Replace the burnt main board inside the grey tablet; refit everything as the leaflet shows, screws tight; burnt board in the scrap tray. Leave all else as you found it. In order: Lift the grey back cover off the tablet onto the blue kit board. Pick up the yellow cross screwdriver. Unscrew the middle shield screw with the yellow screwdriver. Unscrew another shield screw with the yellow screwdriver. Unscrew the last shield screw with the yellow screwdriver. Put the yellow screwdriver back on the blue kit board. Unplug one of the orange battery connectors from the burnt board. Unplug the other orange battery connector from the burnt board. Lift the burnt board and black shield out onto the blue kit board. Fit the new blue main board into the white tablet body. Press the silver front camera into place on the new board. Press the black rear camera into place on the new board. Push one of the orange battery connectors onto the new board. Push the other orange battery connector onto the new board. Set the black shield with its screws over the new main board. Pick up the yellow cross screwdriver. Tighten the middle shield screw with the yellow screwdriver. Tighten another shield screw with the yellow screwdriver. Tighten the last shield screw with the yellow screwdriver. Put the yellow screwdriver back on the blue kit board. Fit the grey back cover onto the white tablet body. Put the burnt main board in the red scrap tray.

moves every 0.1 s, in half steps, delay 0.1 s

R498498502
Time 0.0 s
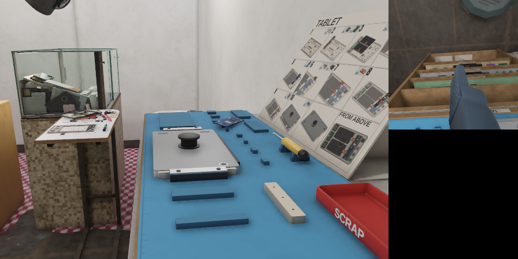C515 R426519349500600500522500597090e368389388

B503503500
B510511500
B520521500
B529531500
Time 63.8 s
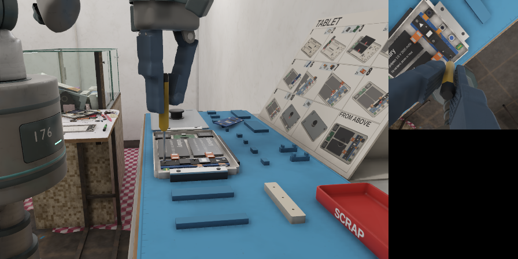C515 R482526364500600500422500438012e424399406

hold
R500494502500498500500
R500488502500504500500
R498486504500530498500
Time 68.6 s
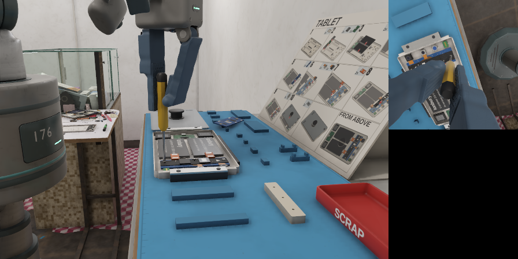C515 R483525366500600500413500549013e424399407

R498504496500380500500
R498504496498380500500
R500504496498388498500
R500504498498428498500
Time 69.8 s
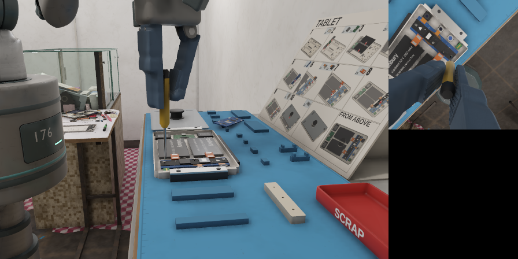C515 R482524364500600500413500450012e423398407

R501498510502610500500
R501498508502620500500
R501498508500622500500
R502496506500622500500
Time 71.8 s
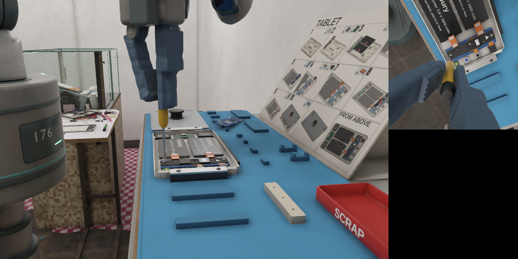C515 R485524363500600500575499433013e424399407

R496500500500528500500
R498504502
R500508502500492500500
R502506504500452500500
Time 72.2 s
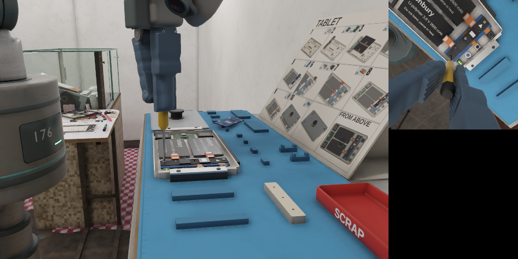C515 R484525363500600500559500419013e424399406

R504502506500408500500
R504502506500386500500
R503502508500382500500
R501502508500380498500
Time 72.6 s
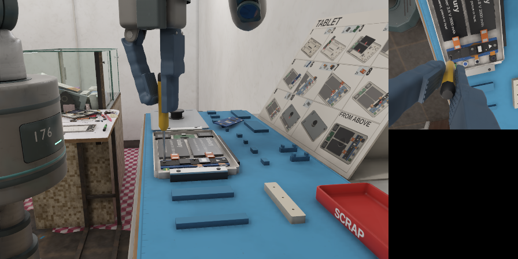C515 R485525364499600500596501471012e425400406

R499502508500380498500
R499502508500380500500
R499502508500380500500
R497502508500380500500
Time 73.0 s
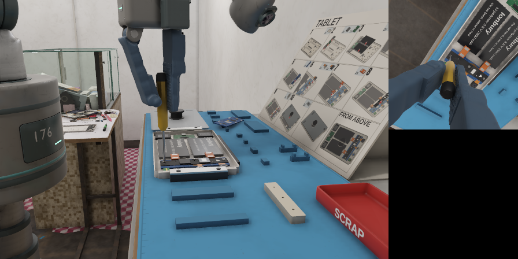C515 R485525365500600499584500554013e425400407

R494502506500380500500
R494502506500380500500
R494502504500380500500
R494502504500380500500
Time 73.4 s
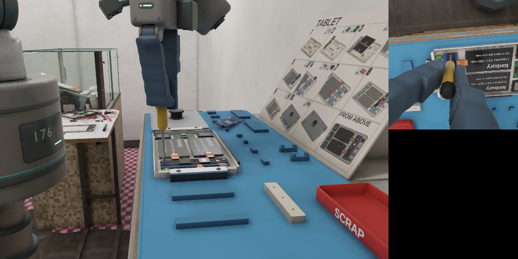C515 R485525366500600500524500597013e425399408

R494502502500380500500
R494502500500380500500
R494502500500380500500
R494502498498380500500
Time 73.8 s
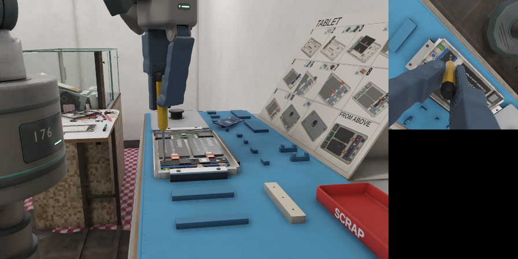C515 R483525366500600500433500574013e424399407

R494502498498380500500
R496502496498380500500
R496502496498382500500
R498502496498382500500
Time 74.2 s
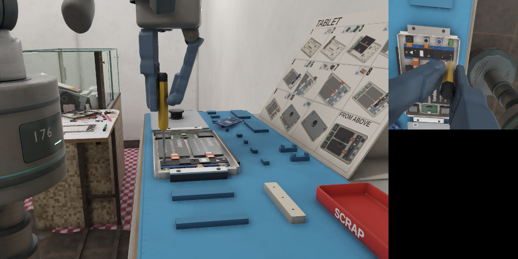C515 R482525365500600500400500497013e424399407

R500502496500388500500
R500502498500428500500
R498502500498472498500
hold
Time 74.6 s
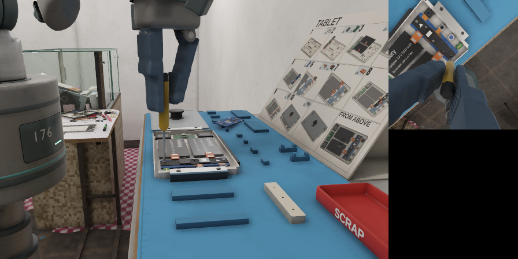C515 R482525364499600501421500438013e424399406

hold
R500494502
R500488502500504500500
R498486504500530498500
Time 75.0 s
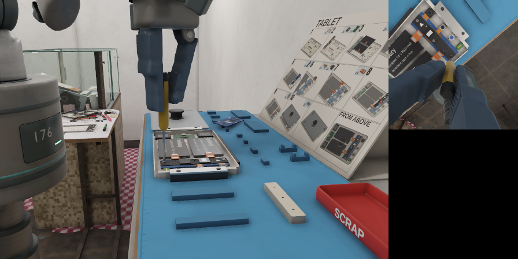C515 R482525364500600500421500438013e423399407

R496492506500562498500
R497496508500592500500
R501498508500612500500
R503498508502620500500
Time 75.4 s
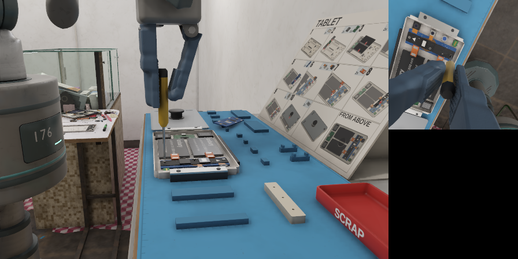C515 R482524365500600500401500484013e423398408

R503498508502622500500
R503496508502622500500
R504496506500622500500
R504498506500622500500
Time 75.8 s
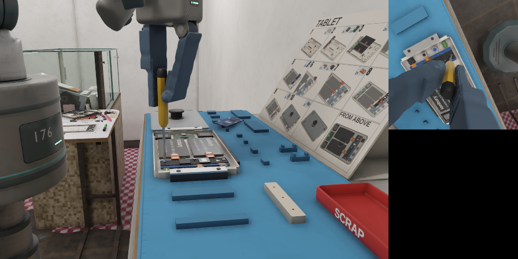C515 R483524366500600500426500567013e423398408

R504498504500622498500
R504498502500622498500
R504496500500622498500
R504498498500622498500
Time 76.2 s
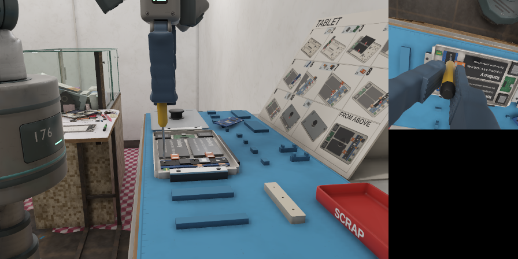C515 R484524366500600500506500600013e424398408

R504496498500622498500
R502496496500622500500
R500496496500622500500
R498498496500622500500
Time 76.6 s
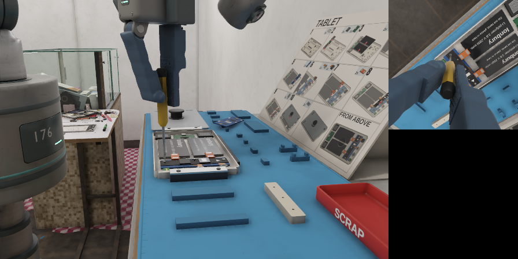C515 R485524365500600500582500558013e424399407

R498498496498622498500
R496496496498622500500
R494496496498622500500
R494498498500624500500
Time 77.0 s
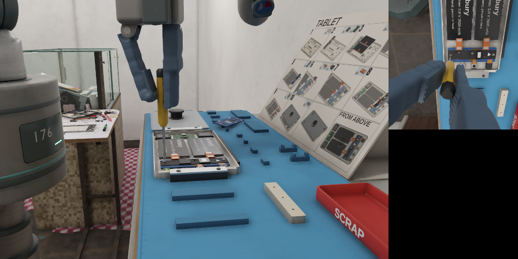C515 R485524364500600500596500472013e424399407

R492502499500614500500
R494502500500572500500
R496502502498528500500
R498504504
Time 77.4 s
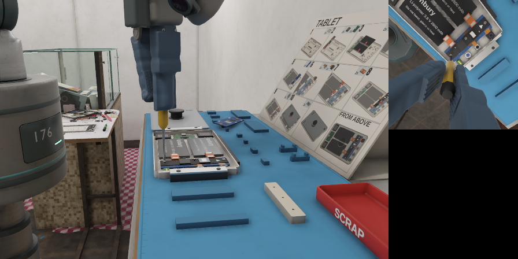C515 R484525363501600500559500419013e424399406

R500506504500492500500
R502504504500452500500
R504502504500408500500
R504502506500384500500
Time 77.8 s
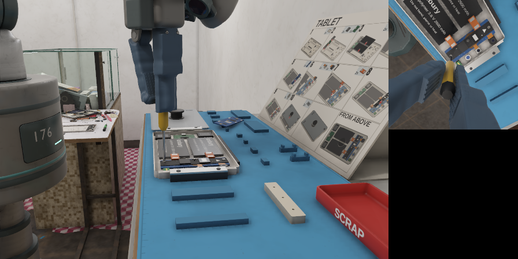C515 R485525363500600499575500434013e425400406

R502502506500380500500
R501502508500380500500
R501502508500380500500
R499502508500380500500
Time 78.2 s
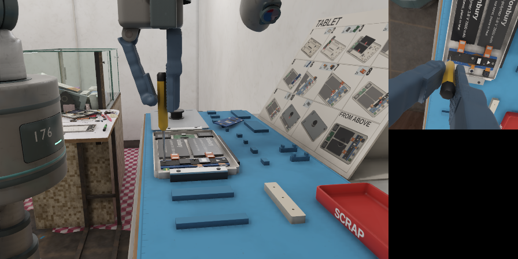C515 R485525364500600499599500514013e425400407

R499502508502380500500
R497502508500380500500
R495502508500380500500
R494502506500380500500
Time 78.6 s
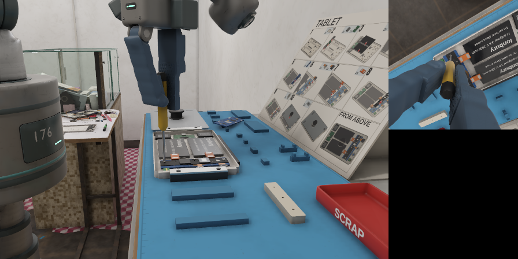C515 R485525366500600499553501584013e425399407

R494502504500380500500
R492502503500380502500
R492502503500380500500
R492502501500380500500
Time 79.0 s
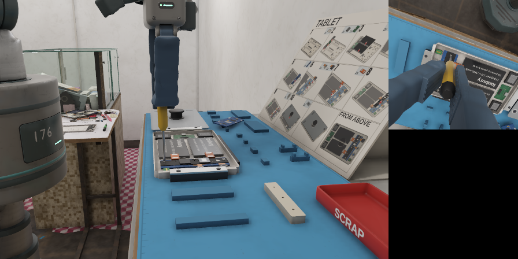C515 R484525366500600500470500595013e424399408

R494502500500380500500
R494502498498382502500
R494502498498380500500
R496502496498380500500
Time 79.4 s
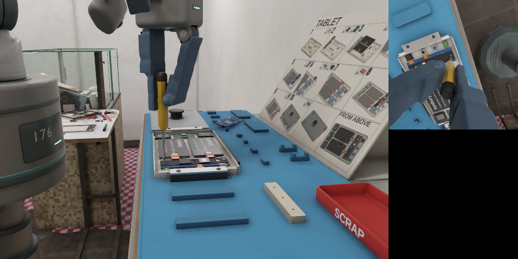C515 R483525366500600500408500540013e424398407

R496502496498380500500
R498502496498380500500
R498502496498388500500
R500502498500428500500
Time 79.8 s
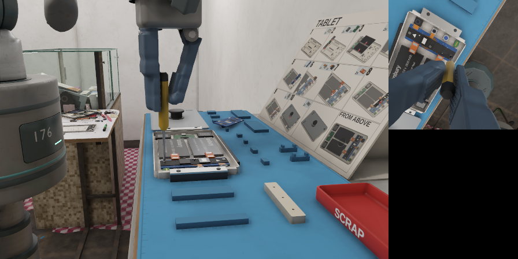C515 R482525365500600500410500456013e423399407

hold
hold
R498502502498500498500
hold
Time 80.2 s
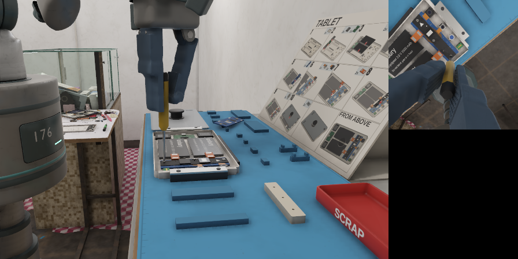C515 R482525364499600500422500438013e424399407

hold
R498494502
R498488502500504500500
R498488504500530500500
R498492506500562498500
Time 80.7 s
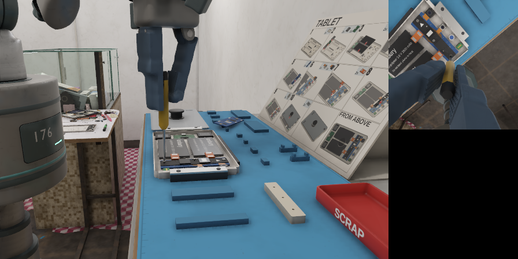C515 R482525364500600500421500439013e423398407

R499496508500592498500
R501496508500612500500
R503498508502620500500
R503498508502622500500
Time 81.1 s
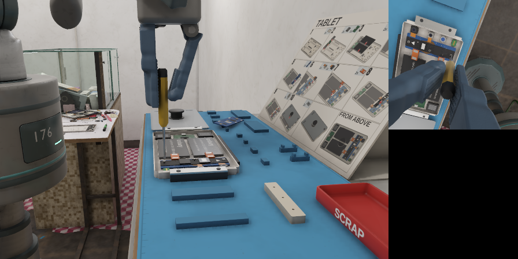C515 R482524365500600500401500484012e423398408

R503498508502622500500
R504496506500622500500
R504496504500622500500
R504498504500622498500
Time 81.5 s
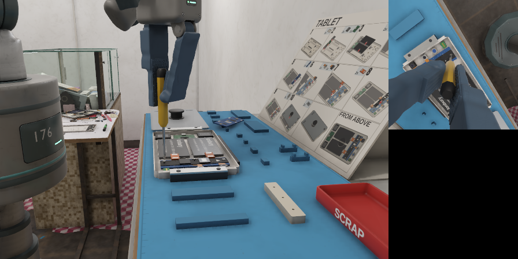C515 R483524366500600500434500575013e423398408

R504498502500622498500
R504498500500622498500
R504496498500622500500
R504496498500622500500
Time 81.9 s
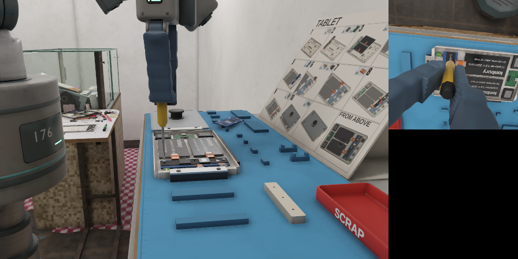C515 R485524366500600500517500599013e424398408

R502496496500622498500
R500498496498622498500
R498496496498622500500
R498496496500622500500
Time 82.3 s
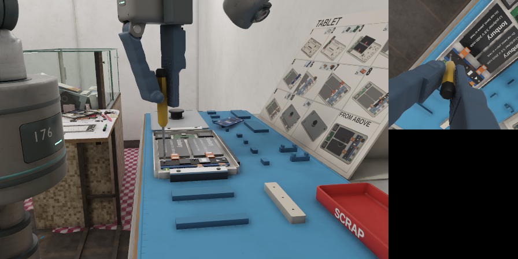C515 R485524365500600500588499548013e424399407

R496498496500622500500
R494498496498622500500
R494498498498622500500
R494500498498614500500
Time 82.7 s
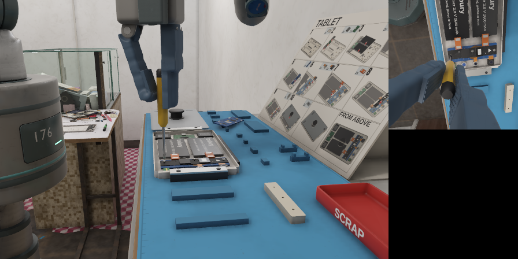C515 R485524363500600500592500462013e424399407

R494502500500574500500
R496502502500528500500
R498504502
R498506504500492500500
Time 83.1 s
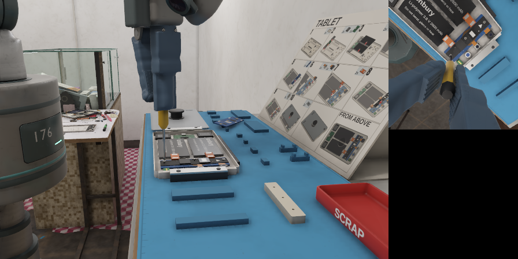C515 R484525363500600500558500419013e424399406

R502504504500452500500
R502502506500408500500
R504504506500386500500
R503504508500382500500
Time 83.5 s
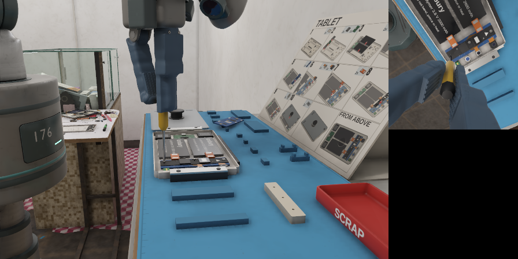C515 R485525363500600500582500442013e425400406

R501504508500380500500
R501504508500380500500
R499504508502380500500
R497504508502380500500
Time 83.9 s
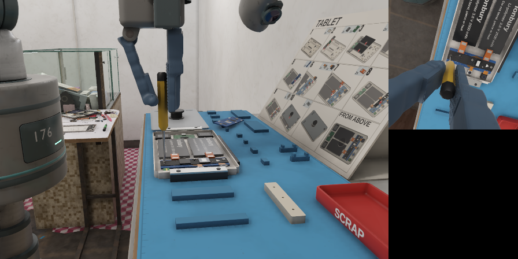C515 R486525364500600499597500524013e425400407

R495504508500380500500
R495504508500380500500
R494504506500380500500
R492504507500380502500
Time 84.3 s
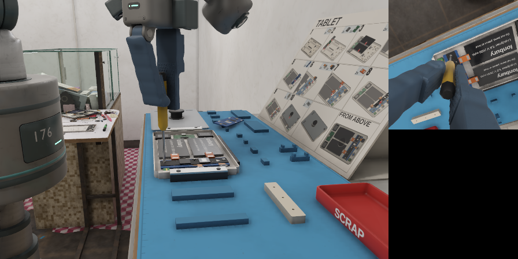C515 R485525366500600499544500590013e425399407

R492504505500380500500
R492504503500380500500
R492504501500380502500
R492504501498380502500
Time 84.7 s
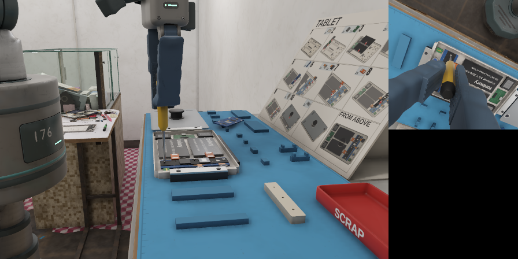C515 R484525366501600500460500592013e424399408

R492504501498380500500
R492504499500380500500
R494504496500380500500
R496504496500380502500
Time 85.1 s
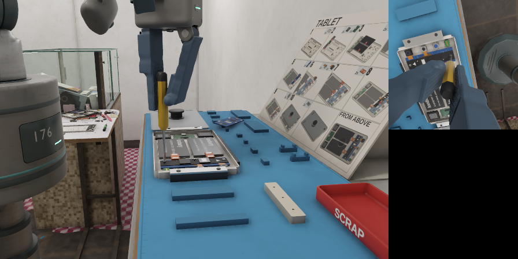C515 R483525366501600500404501529013e423398408

R498504496498382500500
R498504496498390500500
R498504498498428500500
hold
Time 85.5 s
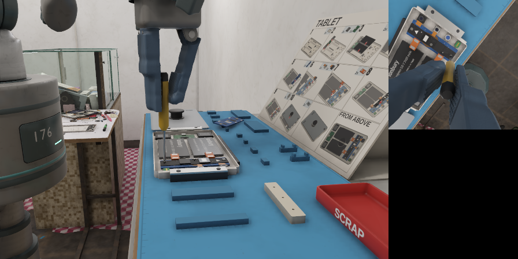C515 R482525364500600500415500448013e423399407

hold
R498504502500498500500
hold
hold
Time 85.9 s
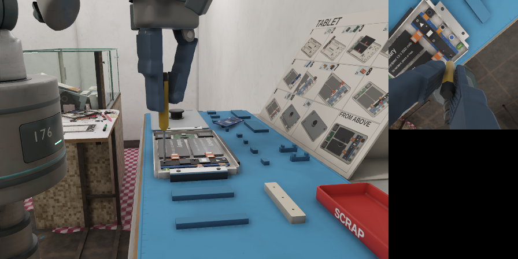C515 R482525364500600500422500438013e424399407

R498494502
R498486502500504500500
R498486504500524498500
R496492506500550498500
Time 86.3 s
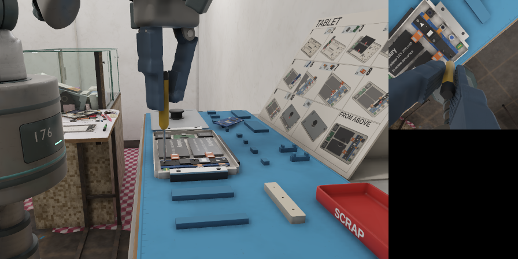C515 R482524364500600500421500438013e423398407

R501496508500582500500
R505496510500608500500
R513498509500620500500
R517498511502620500500
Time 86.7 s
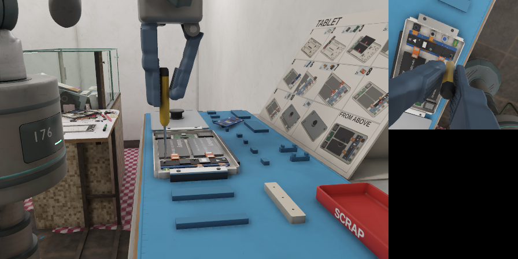C515 R483524365500600500401500489013e423398408

R523498510502620500500
R527496508500622500500
R531496508500622498500
R535496507500622498500
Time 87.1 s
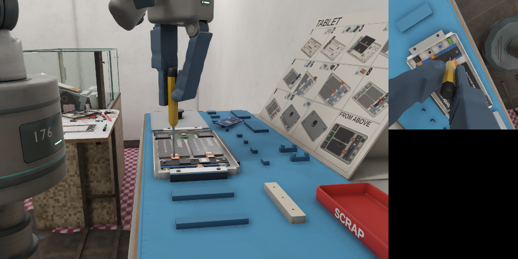C515 R488524367499600500429499570013e426399408

R535498505500622498500
R537498505500622498500
R536496503500622498500
R534496501500624498500
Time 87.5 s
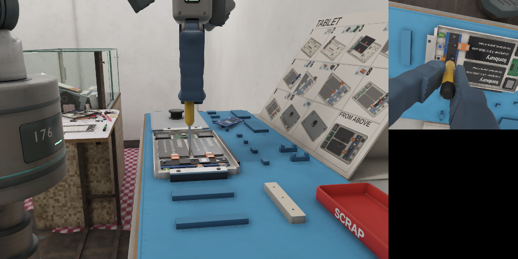C515 R495524367500600500510500599013e430402408

R532496499500624498500
R530498500500622498500
R526498500500622500500
R522496500500622500500
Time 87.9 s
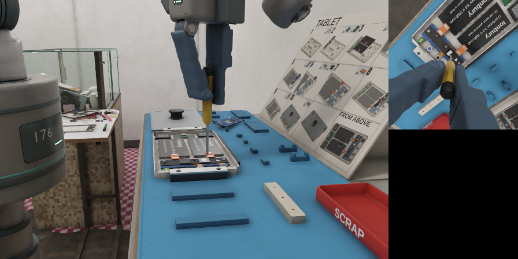C515 R503524367500600501584500554013e434406407

R518498499498622500500
R512498499498622498500
R506496500498622498500
R500496500498622500500
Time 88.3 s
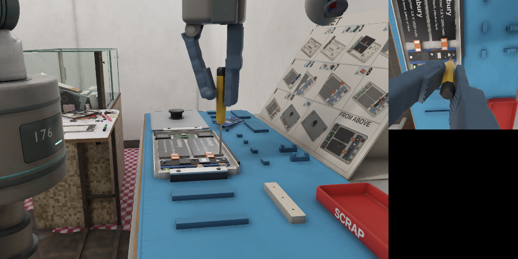C515 R507524366500600500595500468013e436408407

R496496500500622500500
R492498503500622500500
R490502503500622500500
R492506505500614502500
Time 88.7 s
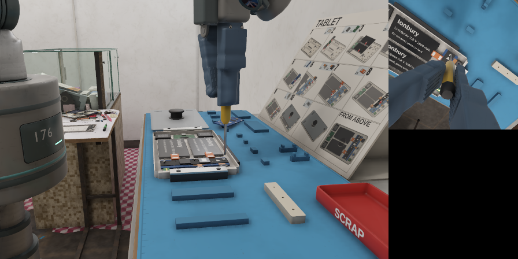C515 R507524366501600500534500406013e436408407

R494504504500574502500
hold
R498496502500504500500
hold
